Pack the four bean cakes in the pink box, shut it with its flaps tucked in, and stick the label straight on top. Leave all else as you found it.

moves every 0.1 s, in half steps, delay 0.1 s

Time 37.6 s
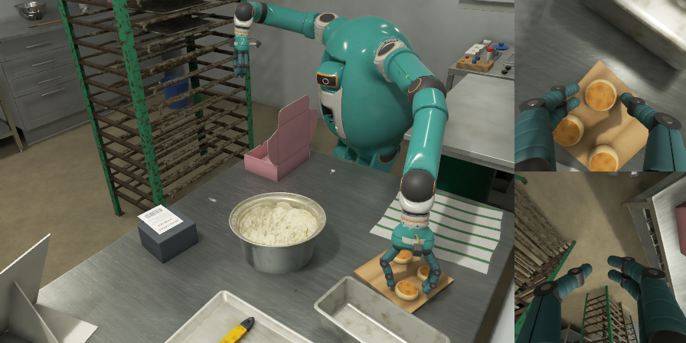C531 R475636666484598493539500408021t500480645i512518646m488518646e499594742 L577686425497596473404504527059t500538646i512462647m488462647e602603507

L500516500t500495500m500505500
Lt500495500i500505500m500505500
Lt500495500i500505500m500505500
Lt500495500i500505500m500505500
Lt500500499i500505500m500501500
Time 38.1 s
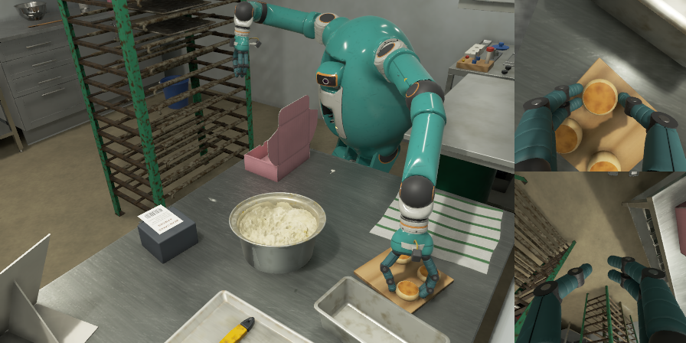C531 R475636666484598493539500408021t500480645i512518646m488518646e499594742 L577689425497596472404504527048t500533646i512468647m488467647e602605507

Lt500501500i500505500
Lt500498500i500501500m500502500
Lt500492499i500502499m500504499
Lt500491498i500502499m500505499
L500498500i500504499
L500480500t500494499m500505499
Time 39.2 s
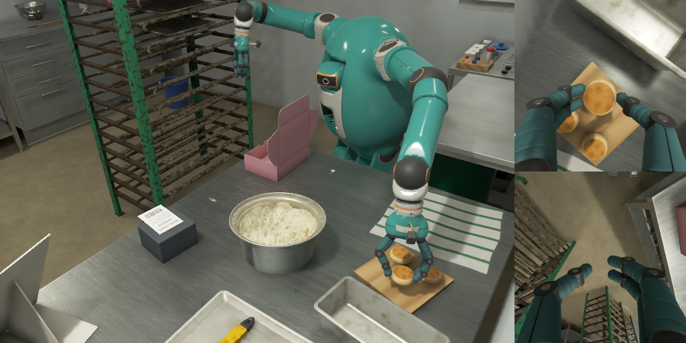C531 R475636666484598493539500408021t500480645i512518646m488518646e499594742 L571676427497596472403504525043t500531645i512471647m488468646e603597508

L412436542500492500500
L410438545498492500500
L411440550498490500500
L413444552500490500500
L411448556500490500500
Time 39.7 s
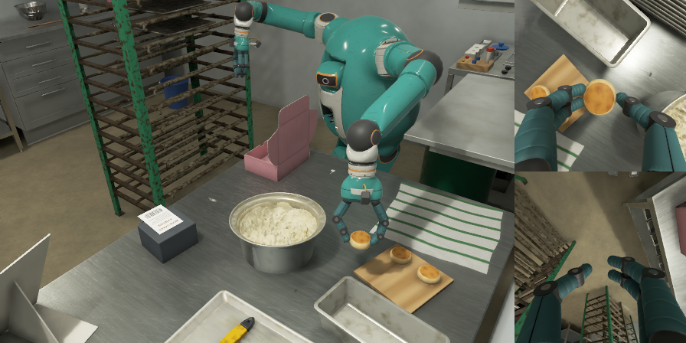C531 R475636666484598493539500408021t500480645i512518646m488518646e500593742 L547658440500596471401505516043t500531645i512472646m488469646e598587510

L413452560500490500500
L413454566500490500500
L412458570500490500500e445474519
L416464572500488498500
L418468578498488498500
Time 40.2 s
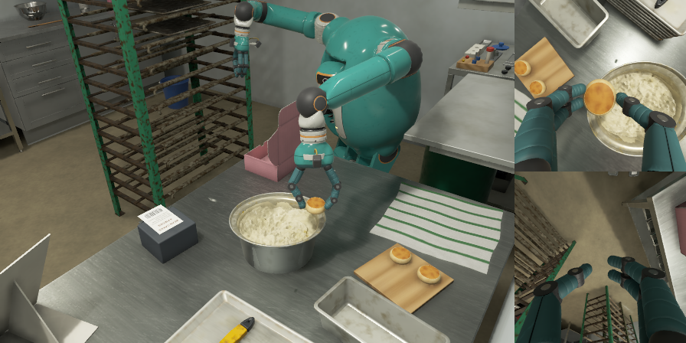C531 R475636666484598493539500408021t500480645i512518646m488518646e500593742 L523646457503595470400505506042t500530645i512472646m488469646e586581513

L422474582498488500500
L423480586500488500500t500495499m500505499
L427486590500490500500
L431492595500490500500
L437498599500488498500
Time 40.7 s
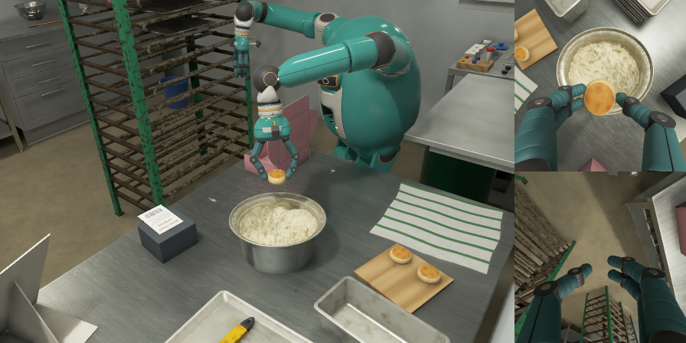C531 R475636666484598493539500408021t500480645i512518646m488518646e500593742 L502640481507595470400506495042t500530645i512472646m488470646e570577520

L441504603500488498500e444490541
L449512603498488500500
L455516606498488500500
L462524608500488498500
L468530611500488498500
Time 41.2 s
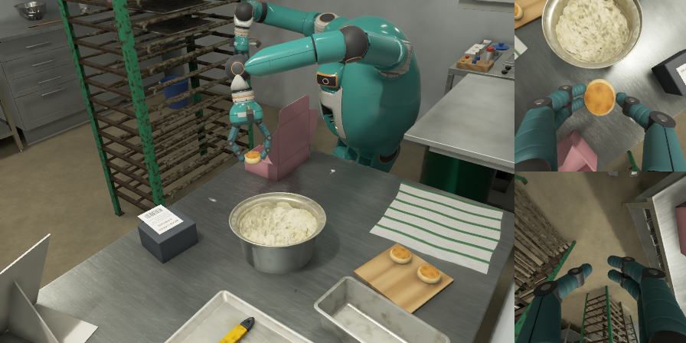C531 R475636666484598493539500408021t500480645i512518646m488518646e500593742 L488642509512594469402507484042t500530645i512472646m488470646e556575531

L476536609498488498500
L484538607498488498500
L494542608500488498500
L505546606500488498500e470504539
L517548605498488498500
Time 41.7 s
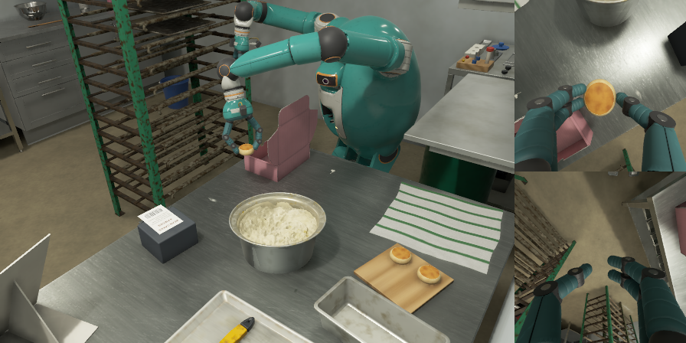C531 R475636666484598493539500408021t500480645i512518646m488518646e500593742 L484653540518594470404509472041t500530645i512473646m488470646e544577541

L527548600498488498500
L543552594498488498500
L558546585498488498500
L575534568498488498500
L584526548498488496500
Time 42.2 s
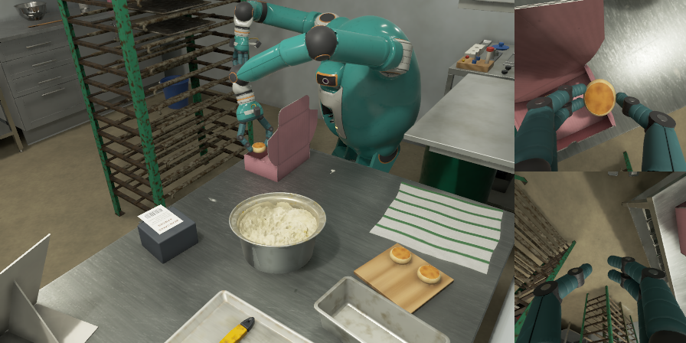C531 R475636666484598493539500408021t500480645i512518646m488518646e500593742 L495666565523592469408510462041t500530645i512473646m488470646e539578549

L573514526498492496500
L554504511500494498500
L528500503
L508498500
L500500500500500498500
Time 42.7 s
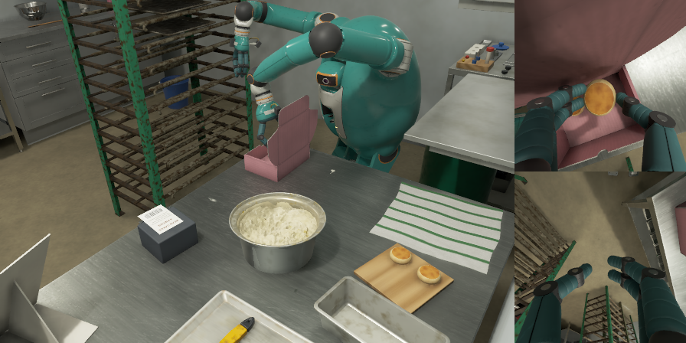C531 R475636666484598493539500408021t500480645i512518646m488518646e500593742 L510668570526591469411511456041t500530645i512473646m488470646e542576546

hold
L500504500
L500518502
L498538502500502500500e485516511
L498556502
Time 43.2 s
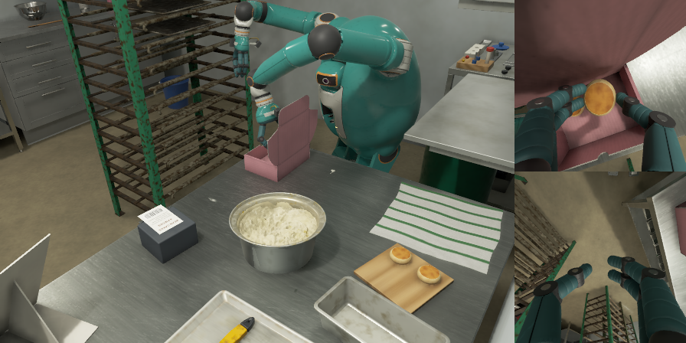C531 R475636666484598493539500408021t500480645i512518646m488518646e500593742 L510671571527591469411511456041t500530645i512473646m488470646e541577546

L498564502500502500500
L500562500
L500552500
L500542500
L500530500t500496499m500503500
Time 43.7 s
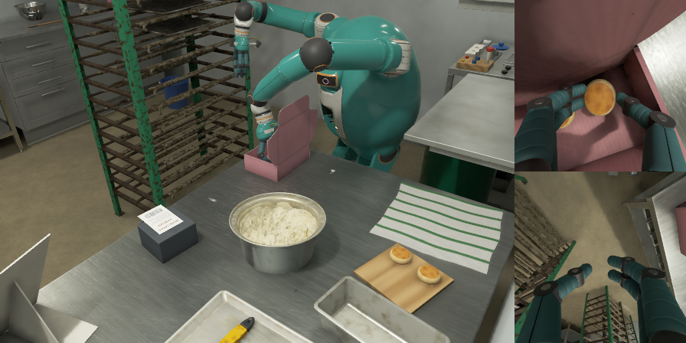C531 R475636666484598493539500408021t500480645i512518646m488518646e500593742 L510687571527591469410512457041t500530645i512473646m488470646e536586549

L500516500t500499500i500501500m500501500
Lt500501500i500499500m500499500
Lt500503500i500498500m500498500
Lt500504500i500496500m500497500
Lt500505500i500495500m500495500
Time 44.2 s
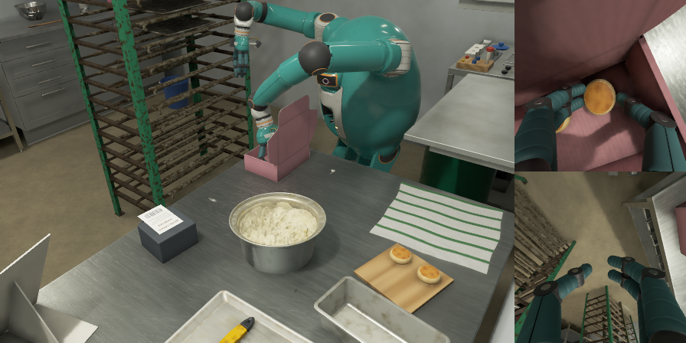C531 R475636666484598493539500408021t500480645i512518646m488518646e500593742 L510690571526591469410511457044t500532645i512471646m488468646e536589549

Lt500506500i500493500m500496500
Lt500506500
Lt500505500
Lt500504500
hold
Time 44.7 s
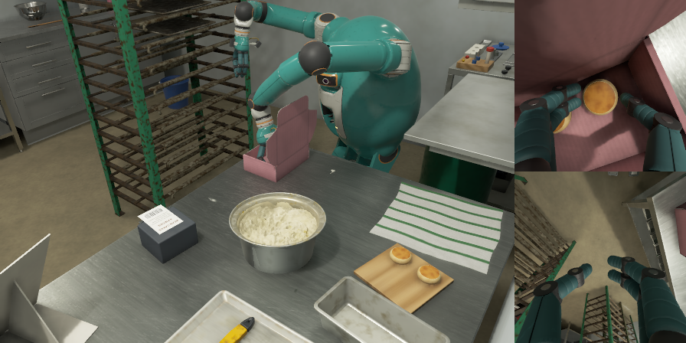C531 R475636666484598493539500408021t500480645i512518646m488518646e500593742 L510690571526591469410511457056t500538645i512464646m488465646e536589549

hold
hold
L500478500t500500501
L500454500
L500430500t500498500
